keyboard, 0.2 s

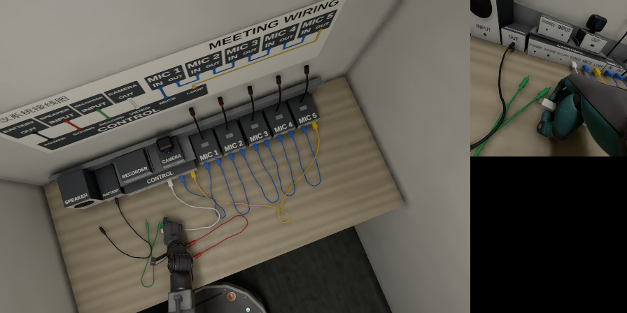R -288 1405 -53, -34 94 -2, -9 -1 100, 9, tips 17 28 104, 18 68 105, 6 36 86, -9 31 78, -18 32 70. Base. Camera 1404, 0 98 18, 100 0 0

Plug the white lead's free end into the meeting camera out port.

> f3 x1
